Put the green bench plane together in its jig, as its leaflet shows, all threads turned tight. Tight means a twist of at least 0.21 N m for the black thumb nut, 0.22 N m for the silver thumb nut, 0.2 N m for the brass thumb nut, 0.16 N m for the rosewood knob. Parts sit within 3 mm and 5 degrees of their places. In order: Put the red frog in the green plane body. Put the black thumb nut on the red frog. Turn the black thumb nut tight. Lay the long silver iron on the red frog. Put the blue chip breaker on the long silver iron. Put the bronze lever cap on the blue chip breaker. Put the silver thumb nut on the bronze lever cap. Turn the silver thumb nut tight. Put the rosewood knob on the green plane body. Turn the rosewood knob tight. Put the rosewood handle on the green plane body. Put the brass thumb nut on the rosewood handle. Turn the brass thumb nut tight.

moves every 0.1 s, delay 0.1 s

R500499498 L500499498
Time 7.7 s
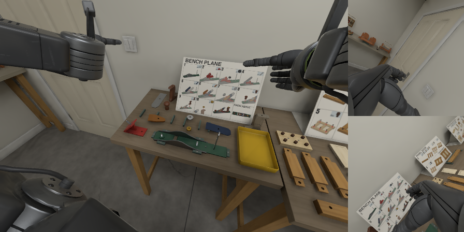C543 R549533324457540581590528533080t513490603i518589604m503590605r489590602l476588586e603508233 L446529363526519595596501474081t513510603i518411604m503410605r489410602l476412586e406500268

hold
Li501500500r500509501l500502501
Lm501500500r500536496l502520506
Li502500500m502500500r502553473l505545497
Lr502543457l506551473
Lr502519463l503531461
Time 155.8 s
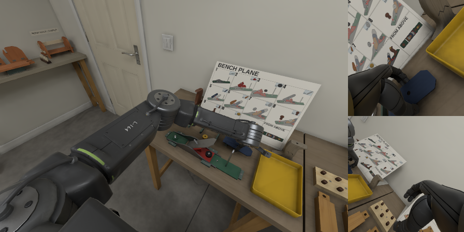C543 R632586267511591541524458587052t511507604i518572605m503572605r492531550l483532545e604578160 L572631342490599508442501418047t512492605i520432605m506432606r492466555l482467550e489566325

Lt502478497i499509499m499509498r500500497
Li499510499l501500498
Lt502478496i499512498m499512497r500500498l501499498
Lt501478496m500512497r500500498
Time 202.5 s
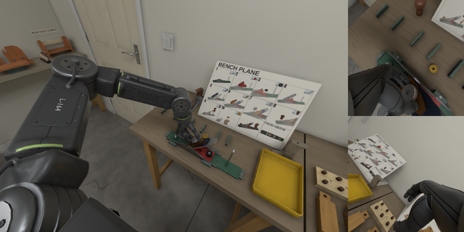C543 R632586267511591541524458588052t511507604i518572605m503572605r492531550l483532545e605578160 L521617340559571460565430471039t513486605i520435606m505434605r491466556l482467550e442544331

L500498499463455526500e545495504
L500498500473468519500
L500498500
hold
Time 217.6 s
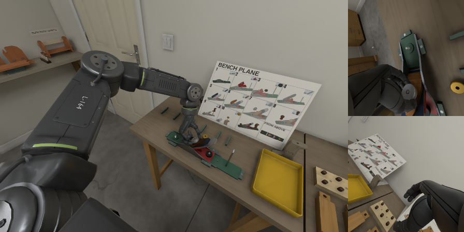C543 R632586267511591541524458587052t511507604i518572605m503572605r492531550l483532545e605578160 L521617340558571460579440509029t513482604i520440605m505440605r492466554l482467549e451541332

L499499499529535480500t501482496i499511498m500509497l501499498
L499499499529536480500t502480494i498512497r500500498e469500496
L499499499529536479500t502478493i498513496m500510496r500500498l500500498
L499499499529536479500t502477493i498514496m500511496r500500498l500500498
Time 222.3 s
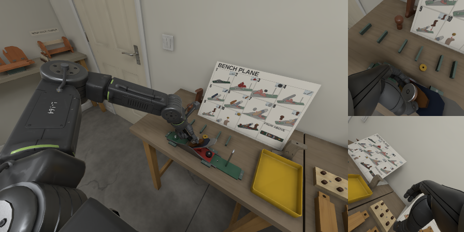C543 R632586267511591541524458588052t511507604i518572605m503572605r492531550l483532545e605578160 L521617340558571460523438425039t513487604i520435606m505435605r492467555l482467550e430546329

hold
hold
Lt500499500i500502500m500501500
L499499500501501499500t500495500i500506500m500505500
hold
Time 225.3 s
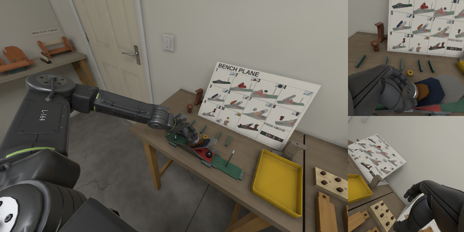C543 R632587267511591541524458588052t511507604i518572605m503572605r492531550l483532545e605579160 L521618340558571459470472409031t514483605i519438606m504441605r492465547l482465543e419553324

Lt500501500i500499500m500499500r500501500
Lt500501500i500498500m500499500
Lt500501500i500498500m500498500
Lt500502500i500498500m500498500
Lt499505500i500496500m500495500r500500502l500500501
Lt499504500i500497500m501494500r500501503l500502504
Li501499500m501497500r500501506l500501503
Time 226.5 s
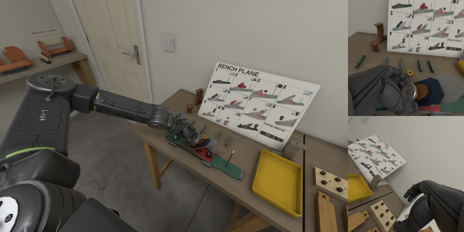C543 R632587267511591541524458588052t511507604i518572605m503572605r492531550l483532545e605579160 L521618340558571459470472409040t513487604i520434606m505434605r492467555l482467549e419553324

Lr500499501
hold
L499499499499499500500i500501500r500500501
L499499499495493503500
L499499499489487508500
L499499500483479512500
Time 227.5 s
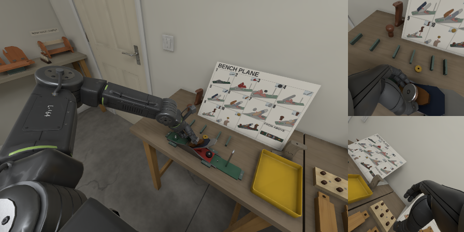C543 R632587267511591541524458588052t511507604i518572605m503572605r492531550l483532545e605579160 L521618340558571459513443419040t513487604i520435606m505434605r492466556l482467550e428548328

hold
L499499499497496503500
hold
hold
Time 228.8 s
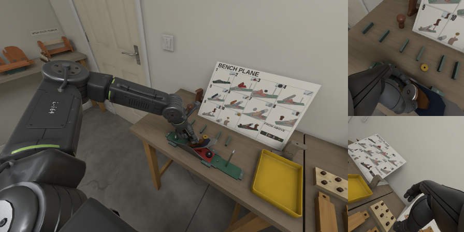C543 R632587267511591541524458588052t511507604i518572605m503572605r492531550l483532545e605579160 L521618340558571460522439424031t513483604i520440606m505441606r492466556l482467550e430547328

L499499499512515491500r500500497
L499499499514516490500t501476493i498515496m500511496l501500498
L499499499514517490500t500474491i499517495m500511496r500500498
L500499499514517490500t498471489i499519494m500512495r500500498l500500498e487505495
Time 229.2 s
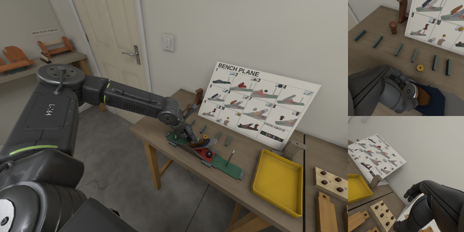C543 R632586267511591541524458588052t511507604i518572605m503572605r492531550l483532545e605579160 L521618340558571460501450413027t517481604i520440606m504442605r492467552l483467547e425549327

L500499499511514492500t497472490r500500498l500500498
L500499499508510494500t495472490r500500498
L500499499506507496500r500500498l500500498
L500499499499498501500t493472490i497518495r500500498l500499498
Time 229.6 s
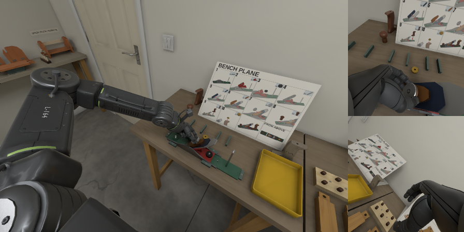C543 R632586267511591541524458588052t511507604i518572605m503572605r492531550l483532545e605578160 L521618340558571459487459410026t519480604i521440606m504443604r492467550l483467545e422550326

hold
L500499499t491472490r500499499
hold
hold
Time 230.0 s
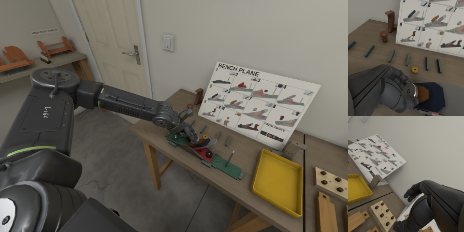C543 R632586267511591541524458588052t511507604i518572605m503572605r492531550l483532545e605579160 L521618340558571460490457410027t517481604i521440606m503442604r492466548l482466544e423550326

Lt496483495i499511497m501507497
Lt499497500i500502500m500501500
Lt500501500i500499500m500499500
Lt500501500i500499500m500499500
Lt499501500i500498500m500498500
Lt499502500i500498500m500498500
Lt498506500i499495500m501494500r500500502l500500501
Lt497505500m502493500r500502503l500501503
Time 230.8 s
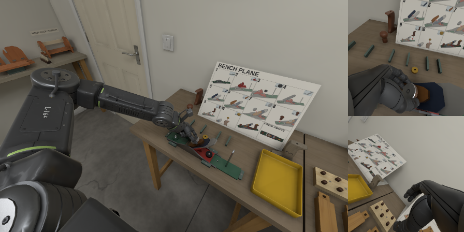C543 R632586267511591541524458587052t511507604i518572605m503572605r492531550l483532545e605579160 L521618340558571460489458410036t517485605i521436606m503437605r492466549l482466544e423550326

Lt496503500i499498499m502496500r500500504
Lt497500500m501500500r500500503l500501504
Lr500500502l500500503
Lt499499500r499500502
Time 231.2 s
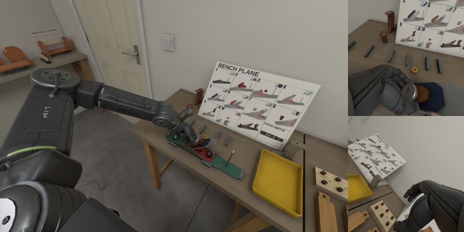C543 R632586267511591541524458587052t511507604i518572605m503572605r492531550l483532545e605579160 L521618340558571460489458410041t514488605i520434605m505434605r492467553l482468548e423550326

Ll500500501
Ll500500501
Lr500500501
Lr500500501
L499499500t500502500i500498500m500498500
L493492505501500501500t500504500i500496500m500496500
L487483513503500502500
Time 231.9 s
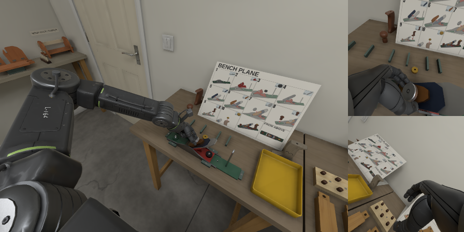C543 R632586267511591541524458587052t511507604i518572605m503572605r492531550l483532545e605578160 L521618340558571460489458410042t513488605i520433605m505433605r491467555l482467550e422550326

L482472527512499503500
L482464539522498503500
L487462549530497503500
L493464554535495503500e498492498
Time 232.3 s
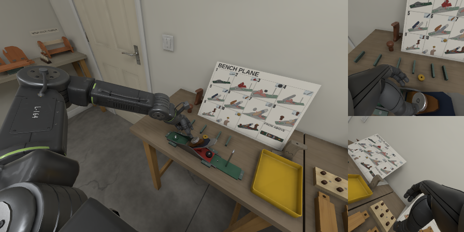C543 R632586267511591541524458587052t511507604i518572605m503572605r492531550l483532545e605579160 L515609350555578472492471405048t513491605i520430605m505431605r491467555l482467550e418547323

L500470560534494505500e511492505
L505474565531492508500e525490511
L510481570521491515500e544485517
L514487573511490522500e564480520
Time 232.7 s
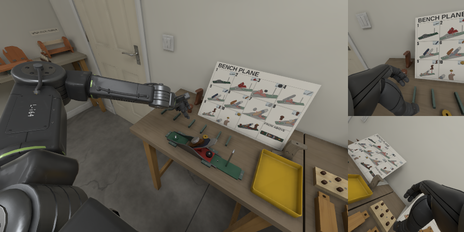C543 R632586267511591541524458587052t511507604i518572605m503572605r492531550l483532545e605578160 L515600371550587506499507400048t513491605i520430605m505431605r491467555l482467550e424544326

L517495571499490528500
L518503565491491531500
L518514554488494529500
L516525542489496525500
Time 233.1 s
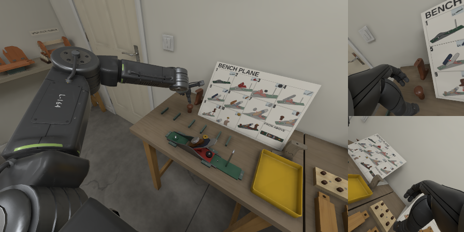C543 R632587267511591541524458588052t511507604i518572605m503572605r492531550l483532545e605579160 L518600395520598508507506400048t513491605i520430605m505431605r491467555l482467550e451540331

L512531528493498518500
L507532515
L503523506
L500513502
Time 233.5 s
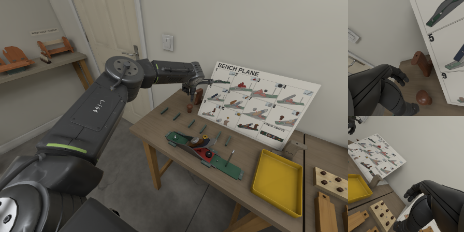C543 R632587267511591541524458588052t511507604i518572605m503572605r492531550l483532545e604579160 L521610404500600499508499400048t513491605i520430605m505431605r491467555l482467550e467548332

L499505500
L499502499501500500500
hold
hold
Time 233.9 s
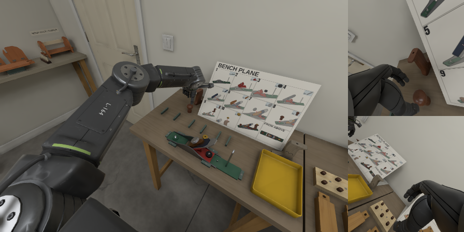C543 R632587267511591541524458587052t511507604i518572605m503572605r492531550l483532545e605579160 L522612405500600500509500400048t513491605i520430605m505431605r491467555l482467550e468549332

L499507499
L498516499
L499523499
L499524499e507511499
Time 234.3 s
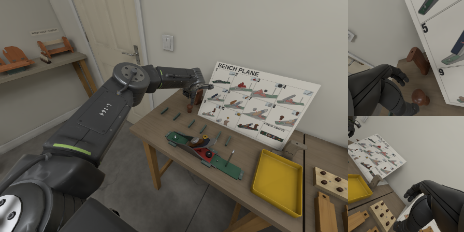C543 R632587267511591541524458587052t511507604i518572605m503572605r492531550l483532545e605579160 L522615405499600500508500400048t513491605i520430605m505431605r491467555l482467550e468551332

L499522499
L499517499
L498511499
hold
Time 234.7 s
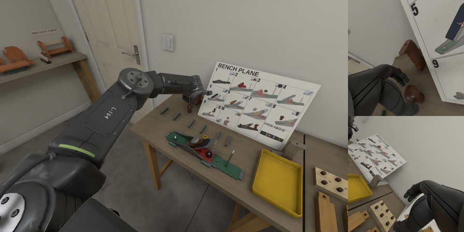C543 R632587267511591541524458587052t511507604i518572605m503572605r492531550l483532545e604579160 L522622404500600500508500400048t513491605i520430605m505431605r491467555l482467550e470554332

hold
hold
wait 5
Lt500494500i500505500m500505500
hold
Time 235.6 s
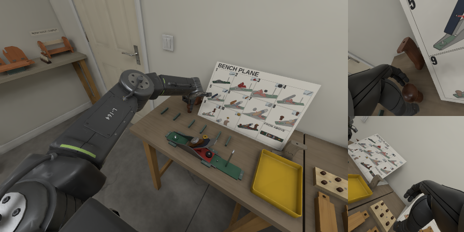C543 R632587267511591541524458587052t511507604i518572605m503572605r492531550l483532545e605579160 L522623404500600500508500400046t513490605i520431605m505432605r491467555l482467550e470555332

Li500505500m500505500
Lt500496500i500505500m500505500
Lt500496500m500504500
Lt499496500i500504500m500505500
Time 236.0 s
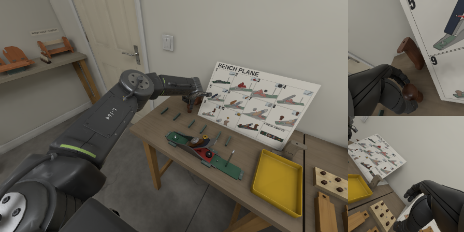C543 R632587267511591541524458587052t511507604i518572605m503572605r492531550l483532545e605579160 L522623404500600500508500400034t513484605i520438605m505438605r491467555l482467550e470555332

Lt499500500i500499500m501500500
L499499499t500494499i500502500m500502499
Lt501488497i499504499m500504498r500499498l501499498
Lt501485497i499507499m500507498r500500497
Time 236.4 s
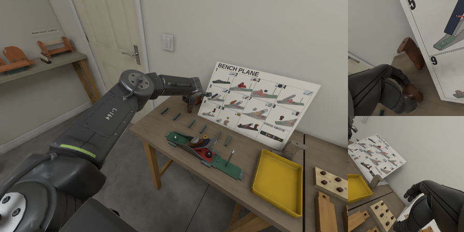C543 R632587267511591541524458587052t511507604i518572605m503572605r492531550l483532545e605579160 L522623404500600500508500400032t513482604i520438605m505438605r491466554l482467549e470555332

Lm500507498
Lt501486497i499508499m500508498r500500498l500500498
Lr500500498
Lr500500498l500500498
Lr500500498
hold
L498497499r500499498l500499498
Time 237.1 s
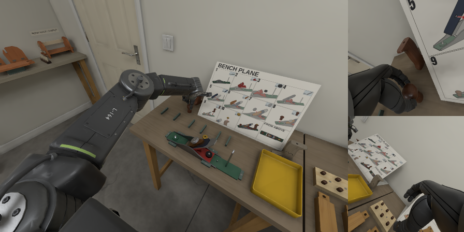C543 R632587267511591541524458587052t511507604i518572605m503572605r492531550l483532545e605579160 L522623404500600500508500400030t513482604i520439605m505439605r492467550l482466545e470555332

L497486496501502500500
L494473491503504499500
L489461478509510497500e453470503
L483454464516515494500r500499499l500499499e430466499
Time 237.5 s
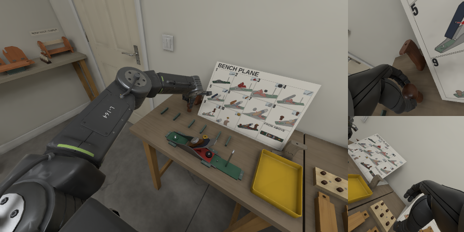C543 R632587267511591541524458588052t511507604i518572605m503572605r492531550l483532545e604579160 L521618403500600502506502400030t513482604i520439605m505439605r492466548l482465544e463549333

L477457448521520493500e416474494
L473463437521524494500e413489488
L471474430514526498500e420498483
L471483429505526503500e430499479
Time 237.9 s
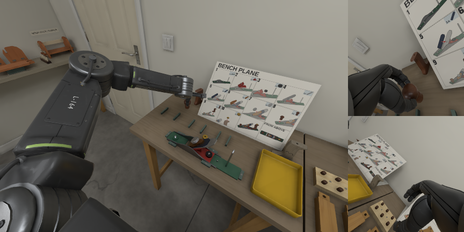C543 R632586267511591541524458587052t511507604i518572605m503572605r492531550l483532545e605579160 L514604387508597524484525404030t513482604i520439605m505439605r492465547l481464543e435542329

L472496432493525508500e443501479
L474507436484525512500e456501481
L477519446480523512500
L481528456481519511500
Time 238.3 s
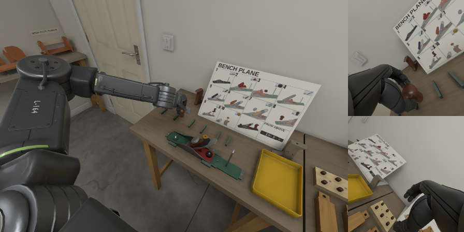C543 R632586267511591541524458587052t511507604i518572605m503572605r492531550l483532545e605578160 L505603365506599515456516412030t513482604i520439605m505439605r492465547l481464543e419543323

L487533470486513507500e489516497
L492532481492508504500
L496523491
hold
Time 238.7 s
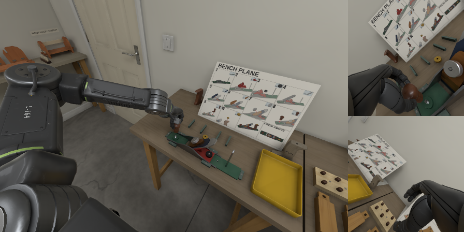C543 R632587267511591541524458588052t511507604i518572605m503572605r492531550l483532545e605578160 L501614355499600500442500418030t513482604i520439605m505439605r492465547l481464543e416548322

hold
L499500499
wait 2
L499500499499500500500
L499502500498500498500
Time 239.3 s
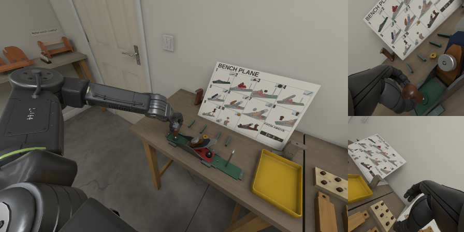C543 R632587267511591541524458587052t511507604i518572605m503572605r492531550l483532545e605578160 L501616354499600500442499419030t513482604i520439605m505439605r492465547l481464543e416548322

L499504500497500498500
L499505500
L499505499499500499500
L499506499
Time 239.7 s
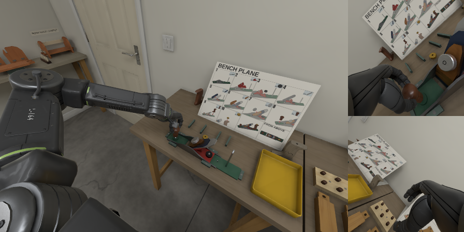C543 R632587267511591541524458588052t511507604i518572605m503572605r492531550l483532545e605578160 L501617354501600497442498419030t513482604i520439605m505439605r492465547l481464543e416549322

L499506499
L499506499
L499505500
hold
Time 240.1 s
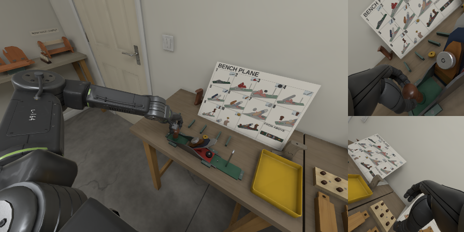C543 R632587267511591541524458588052t511507604i518572605m503572605r492531550l483532545e605578160 L501619354501600497442498419030t513482604i520439605m505439605r492465547l481464543e416550322

hold
hold
hold
L499501499501509501500
L499501499503519501500
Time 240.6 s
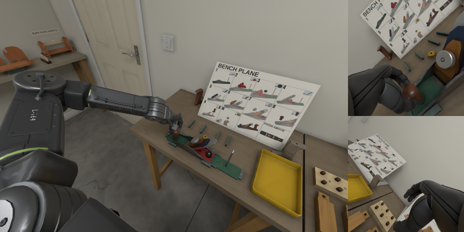C543 R632587267511591541524458587052t511507604i518572605m503572605r492531550l483532545e605578160 L501620354501600497442498419030t513482604i520439605m505439605r492465547l481464543e416550323

L499501499503527501500
L499501499502528501500e493503496
L499500499500521500500
hold
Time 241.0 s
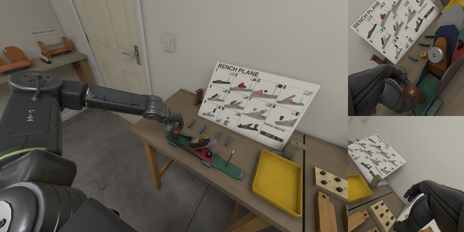C543 R632587267511591541524458587052t511507604i518572605m503572605r492531550l483532545e605579160 L501619354499600500421499438030t514482604i519439605m505439605r492465547l481464543e414550321

hold
hold
hold
Lt500489498i500506499m499505499r500499499
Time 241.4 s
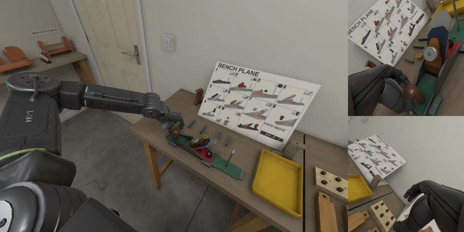C543 R632586267511591541524458587052t511507604i518572605m503572605r492531550l483532545e605578160 L501619354500600499418499443033t514483605i520437606m505438605r492465547l481464543e414550321

Lt500496500i500502500m500502500r500499500
Lt500501500i500499500m500499500r500501500
Lt500501500i500499500r500501500
Lt500502500i500498500m500498500
Lt500502500i500498500m500498500
Lt500505500i500496500m500495500r500500501l500501501
Lt499504500r500502502l501502504
Li500498500m500498500r500501505l500501503
Ll501501504
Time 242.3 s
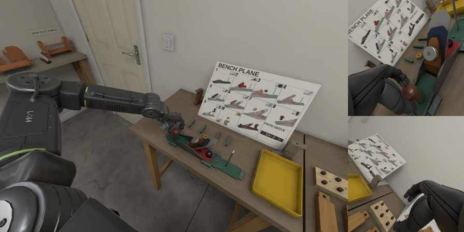C543 R632586267511591541524458588052t511507604i518572605m503572605r492531550l483532545e605578160 L501619354500600499418499443042t513488605i520433606m505433605r492466549l482466545e414551321

Lr500500503l500501503
Lr500500502
L498500499r500500502l500501502
L497499498l500500501
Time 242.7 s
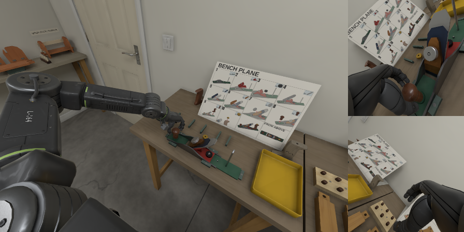C543 R632586267511591541524458588052t511507604i518572605m503572605r492531550l483532545e605578160 L501619354500600499418499443043t513488605i520433606m505433605r492466553l482467549e414551321

L495498498r500500502l501500501
L495498497
L496498496
L500499488
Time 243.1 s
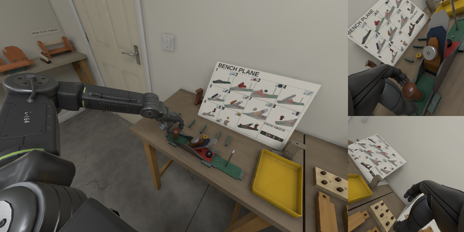C543 R632586267511591541524458588052t511507604i518572605m503572605r492531550l483532545e605578160 L500619353500600499418499443044t513488605i520431606m505432605r492467555l483467550e412551320

L503499480
L501500475i500502500m501502500
L496500475
L487500481500500500500m501508500
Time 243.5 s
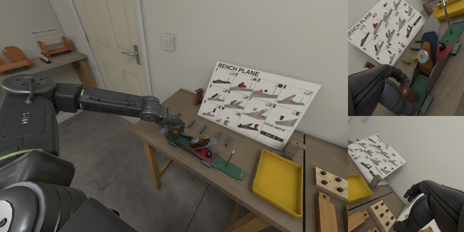C543 R632587267511591541524458588052t511507604i518572605m503572605r492531550l483532545e605578160 L500619347500600500418500443046t513489605i520433606m506427606r492467555l483467550e410551319

L480500490m499509499
L475501501m498509499
L473501512m498510499
L476501523m496508499
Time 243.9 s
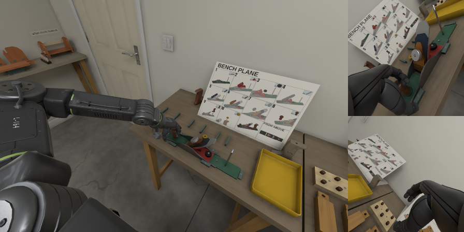C543 R632587268511591541524458587052t511507604i518572605m503572605r492531550l483532545e605578161 L494619345500600500417500444041t513489605i520434606m509437605r492467555l483467550e404553315

L481502530
L492504531m496497501
L503503528i499496500m498495501
L513502519i500491501m500495501e517492514
